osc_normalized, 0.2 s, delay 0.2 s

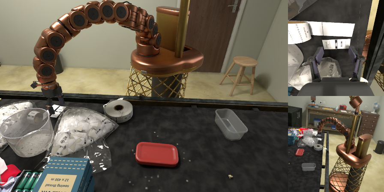R 706 16 32, 0 0 -100, -80 -60 0, 75. Camera 851 847 608, -55 -61 -57, -75 67 1

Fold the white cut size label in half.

[-0.004, -0.008, -0.063, 0.000, 0.000, 0.000, -0.78]
